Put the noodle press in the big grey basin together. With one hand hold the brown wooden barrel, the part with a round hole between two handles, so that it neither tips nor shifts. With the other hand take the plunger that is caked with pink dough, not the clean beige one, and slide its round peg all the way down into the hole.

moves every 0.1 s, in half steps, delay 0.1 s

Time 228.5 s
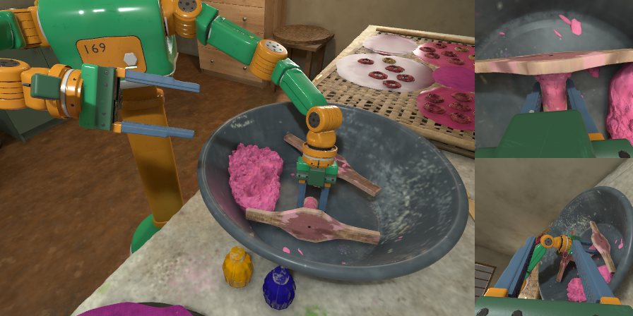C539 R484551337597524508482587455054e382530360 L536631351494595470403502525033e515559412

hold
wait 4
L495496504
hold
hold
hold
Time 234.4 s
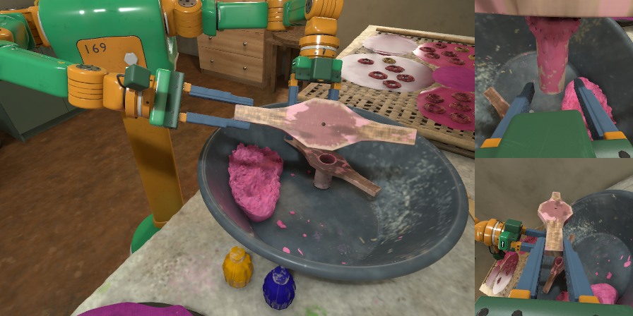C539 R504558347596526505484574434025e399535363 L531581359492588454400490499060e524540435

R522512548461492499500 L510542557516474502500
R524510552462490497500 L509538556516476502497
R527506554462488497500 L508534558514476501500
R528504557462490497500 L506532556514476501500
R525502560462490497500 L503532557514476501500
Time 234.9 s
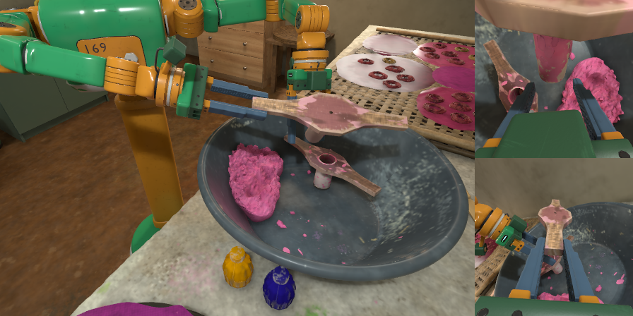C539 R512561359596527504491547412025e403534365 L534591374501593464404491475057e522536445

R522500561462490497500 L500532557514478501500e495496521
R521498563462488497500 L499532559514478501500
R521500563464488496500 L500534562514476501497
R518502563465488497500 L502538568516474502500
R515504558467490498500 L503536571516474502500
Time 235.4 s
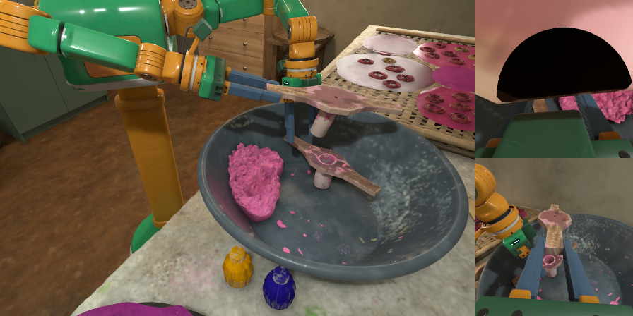C539 R519561375596527504500514401025e411529370 L535600389507597477411495454054e520533452

R508508540477494498500e521506515 L504528562514476501500
R502510521488496499500e509520501 L504518545512482501500
R497506508 L501508523507490500500
L499502509
hold
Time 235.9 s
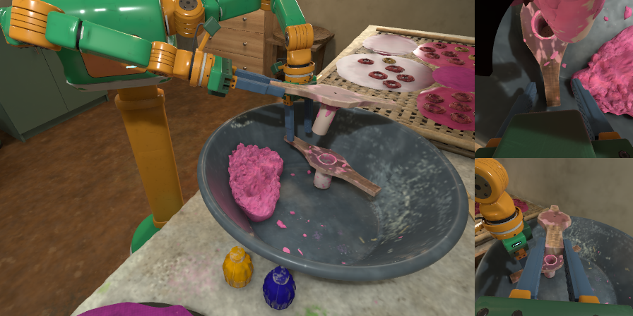C539 R521563382596528504504500400025e415528374 L537606400509599487420499440054e518530456

hold
hold
hold
R499496502 L498500499
hold
hold
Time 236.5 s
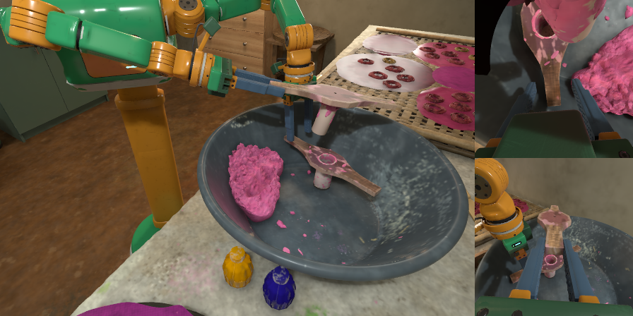C539 R521563382596528504504500400025e415528374 L537606401509599487420500440054e518530456

hold
R496494502501500496500 L501500498498500499506
R496492502500500493500 L505504496496500495500
R496488502499500492500 L508510493491500491500
R499486502500500490500 L509516491490500490500
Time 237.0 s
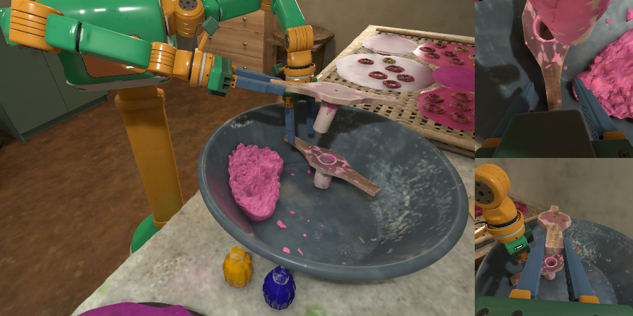C539 R521562382597525504504500400025e415529373 L538607400511598486420501440060e518530455

R498480503501500486500 L511522491489502492500
R498478503500502483500 L513528489490502493500
R498478503500502483500 L510530490492500494500
R497478500500502483500 L507530490
R497482500501500486500 L505526494
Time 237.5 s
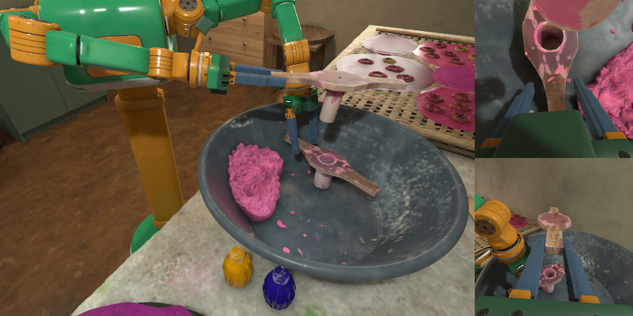C539 R521557382599513503503500400025e414534371 L541614397517596477419500441060e519531455

R496486502500500490500 L501520496
R496492502499500494500 L500510497
hold
hold
L498498503500500497460
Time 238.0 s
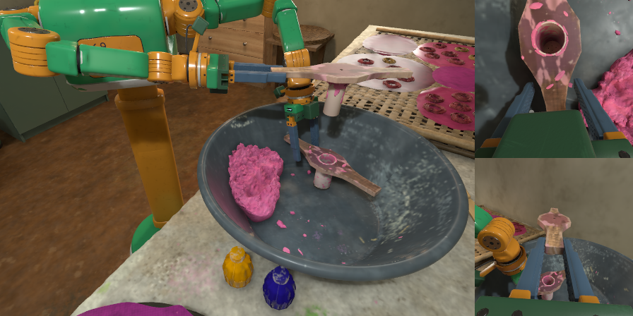C539 R521555382600508502502499400025e413538370 L542618395517596477420500441060e520533452

L498498503501500498460
L496500502500500500460
L497500500500500500465
hold
hold
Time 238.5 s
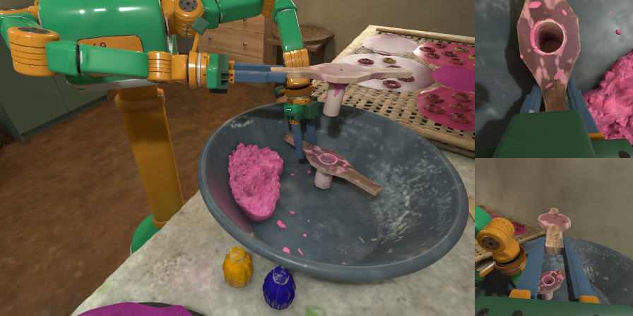C539 R521555382600508502502499400025e413538370 L542618396518596478420501441035e520533452

R498496503 L497492500
R498496503500500497500 L497482500
R498494503 L497470500
R496492502501500496500 L494460501
R496490502499500494500 L492446501
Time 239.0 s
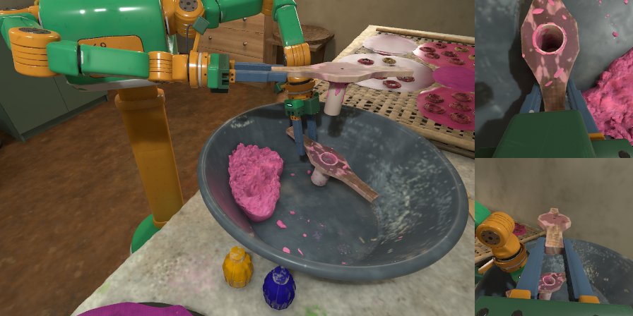C539 R522555382600507502502499400025e413538370 L542613396518596478420501441034e519532453

R498490503499500494500 L489436502
R498488503499500494500 L489432502
R498488503499500494500 L487432501
R498490503499500494500 L488432499e495502511
L488432499e496502509
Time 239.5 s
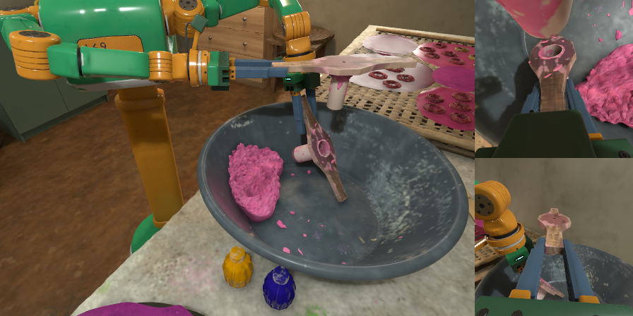C539 R522553383600504503503499400025e413539370 L541598396518596478420501440032e517528458

L492442501
R496496502500500497500 L494456501
L497468500
L497478500
L497488500
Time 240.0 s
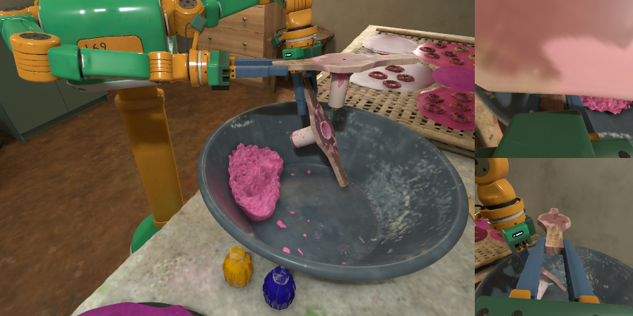C539 R522552383600502503503498400025e413540370 L539585396518596478420501440028e516528459

hold
hold
hold
R494496495 L501500496497506498500
R491494489 L504502491494510495500
R487490483500498497500 L511504485489514495500
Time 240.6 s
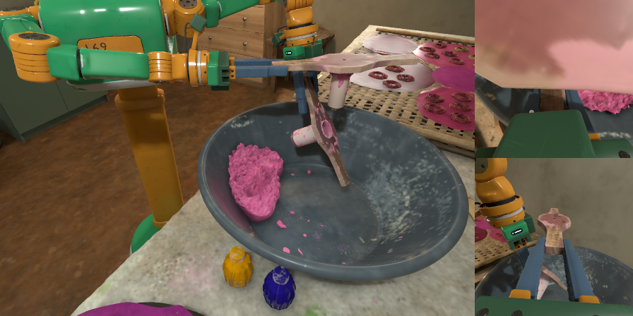C539 R522552382600502503503498400025e412540370 L540584395518595476418501443028e516528459

R485488477 L514506481488518493500
R482486470500498500500 L516512477486522492500
R482484467500496500500 L518516471483522490500
R479484465 L521520468481524491500
R478482462500498497500 L522524469481524491500
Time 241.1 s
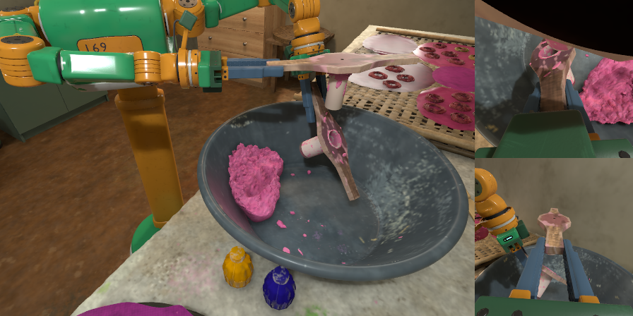C539 R519549375600503505505498400025e408541367 L544587389518591463410500456028e516529460

R478480459501496498500 L525530469481524491500
R477480456501496498500 L525534469484522491500
R475480452500496497500 L522538469486520492500
R475480452500496497500 L520540473486518492500
R475478452 L518542479488514493500
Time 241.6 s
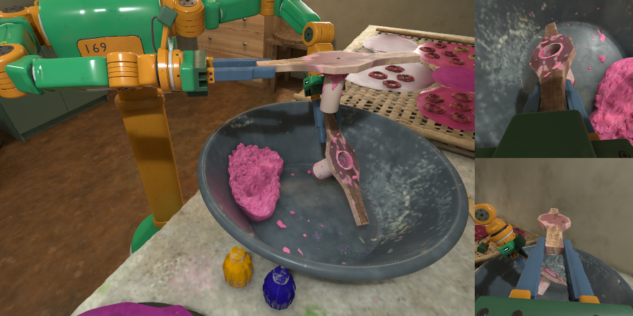C539 R513545362599504510510499401025e402544364 L551597379511583445402499479028e518534457

R476478455498498499500 L515540483492510494500
R480482466 L511536488496506495500
R485488479501498498500 L508530493498504496500
R491494491 L502522497
L500514497
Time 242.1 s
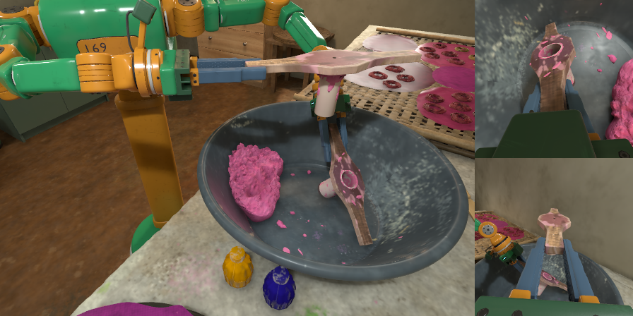C539 R508541352599505513513499401025e401544364 L554607375510579440401502487028e521538451

L497508500
hold
hold
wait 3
L494496501497500500500
hold
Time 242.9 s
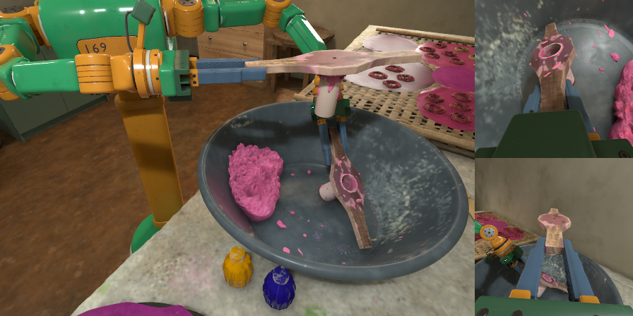C539 R508541352599504513513499401025e401544364 L554609375510579440401502486028e521539449

hold
hold
L497500500
L497504500
L496508502
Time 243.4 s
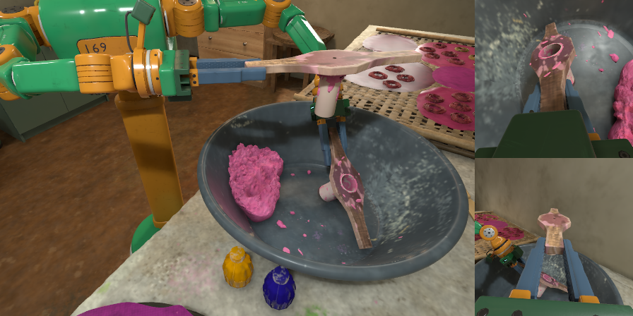C539 R508541352599504513513499401025e401544364 L554610375509579439401501487028e521539449

L496508502
L494508505503500500500
L490506510507500500500
L487508515513502502500
L483512520516502505500
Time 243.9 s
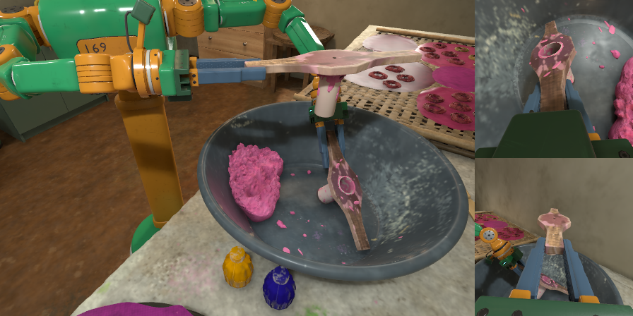C539 R508541352599504513513499401025e401544364 L553612376509581442401502487028e521539449

L484514523518500503500
L484514523519500504500
L484516523519500504500
L482516524519498504500
L484516525520498503500
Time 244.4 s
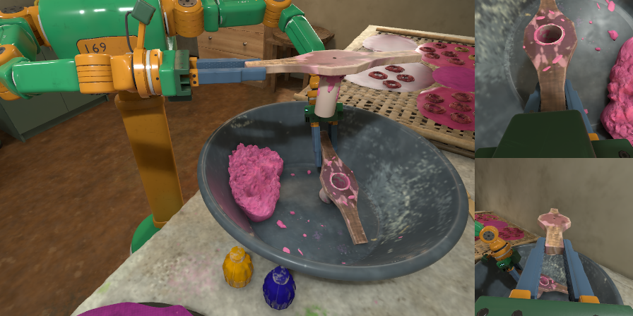C539 R508541352599504513513499401025e401544364 L550615382507589455401501487026e521538448

L482516524522498504500
L482518524521498505500
L484518523520500507500
L486514519516500505500
L488510516513498502500
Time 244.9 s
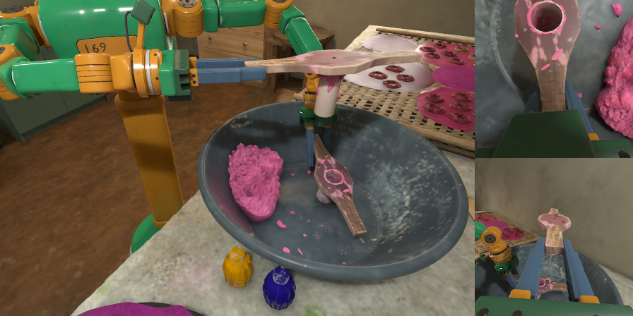C539 R508541352599504513513499401025e401544364 L547619388505595471401500485026e522539447

hold
L495502504504500501500
L496500502
hold
L496500502
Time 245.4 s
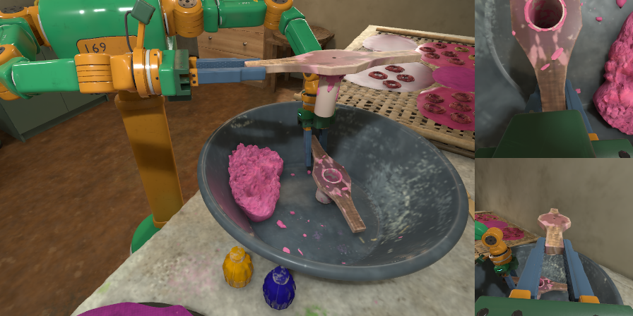C539 R508541352599504513513499401025e401544364 L546620389505597475401501484026e522539446

L495504506503502502500
L493508510506502502500
L493510512509500501500
L492512514510500503500
L492512514509500504500
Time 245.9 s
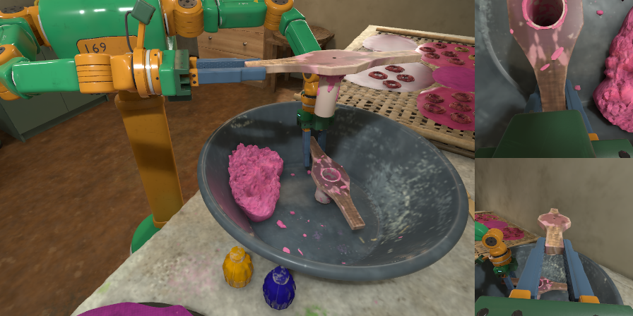C539 R508541352599504513513499401025e401544364 L546622391504598479401501484026e522539445

L492512514508500503500
L493510512509500501500
L495508511
L495504506504500501500
hold
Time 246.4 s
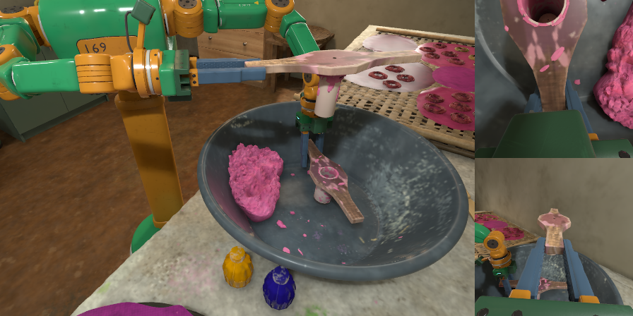C539 R508541352599504513513499401025e401544364 L545625393502599484401500484026e523540444

hold
L496502502502500501540
L496502502502500501540
L497502500502500501540
L497500500500500500540
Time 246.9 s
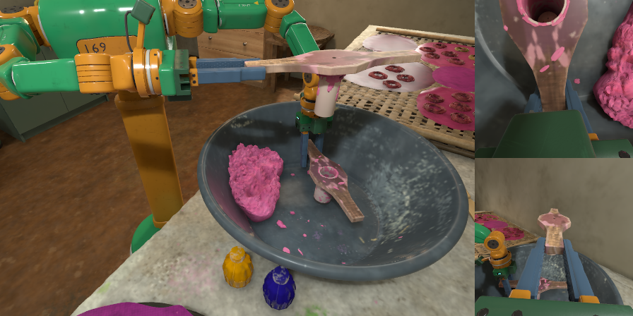C539 R508541353599504513513499401025e401544364 L545625394502599485401500483026e523540444

L497500500500500500540
L497500500500500500534
hold
hold
L498496503
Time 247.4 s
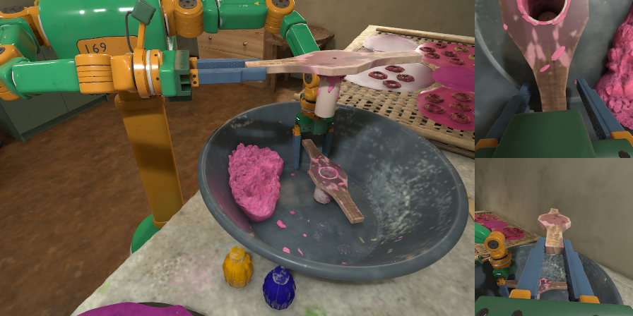C539 R508541352599504513513499401025e401544364 L545625393502599485401499483068e523540443

L498486503501502498500
L496472505
L492456504505508496500
L489448502508514493500
L486448495513520489500
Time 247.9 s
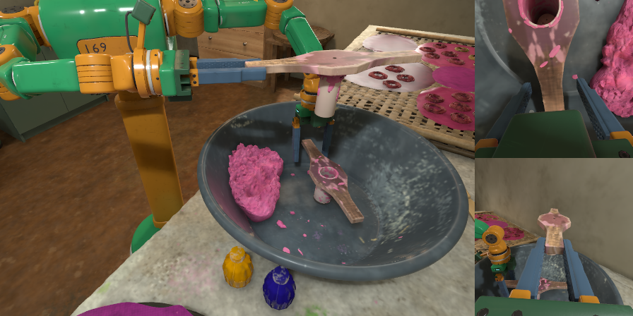C539 R508541352599504513513499401025e401544364 L544618394504599487401502488068e522539446

L487454491517526487500
L488462486518530486500
L487472483519532484500
L486480482519532484500
L486484482517530483500
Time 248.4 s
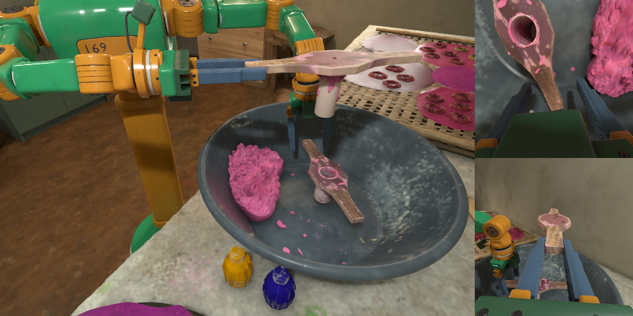C539 R508541352599504513513499401025e401544364 L542608391515599499402515513068e523539442

L486488482516530485500
L487492481518532486500
L487494481518532486500
L485496479516530485500
L485500479516530485500
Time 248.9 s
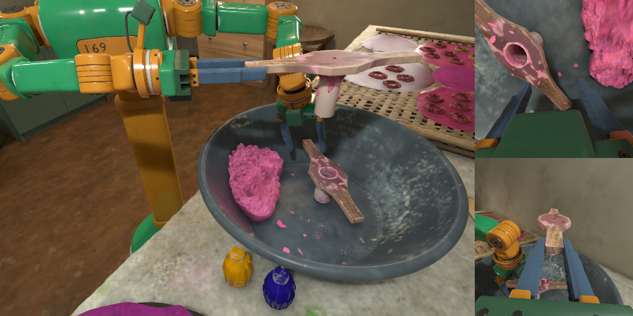C539 R508541352599504513513499401025e401544364 L539606385530595508413524543068e523542433

L485504479518530486500
L485508479518530486500e493510455
L484510478518530486500e491506454
L485510477518532486500e489510455
L484512478519530484500
